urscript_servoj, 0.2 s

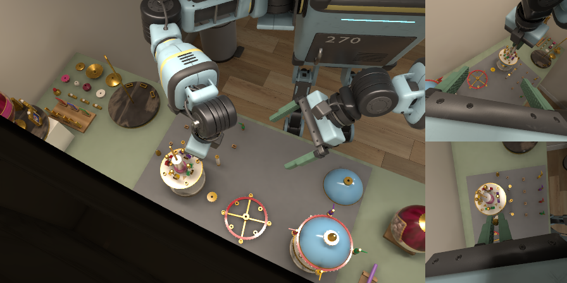R joints 132 58 -106 98 89 -108 138, 472 -421 282, -7 -33 -94, -98 21 0, 11. L joints 123 4 -87 88 -91 46 -160, 477 -208 368, 26 -72 -64, -94 -34 -1, 110. Torso joints 468. Base. Camera 791 -258 1051, -39 -14 -91, -14 99 -9
servoj([2.2985, 1.0140, -1.8458, 1.7053, 1.5604, -1.8779, 2.4073]) # right
rq_move(229) # right
servoj([2.1455, 0.0678, -1.5248, 1.5294, -1.5951, 0.7984, -2.7927]) # left
rq_move(0) # left
set_torso([0.468])
set_base([0.000, 0.000, 0.0000])

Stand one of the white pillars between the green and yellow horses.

servoj([2.2508, 0.9410, -1.8639, 1.5313, 1.5188, -1.8119, 2.3075]) # right
rq_move(238) # right
servoj([2.1480, 0.0642, -1.5242, 1.5269, -1.5951, 0.8001, -2.7918]) # left
set_torso([0.467])
set_base([0.000, 0.000, -0.0001])
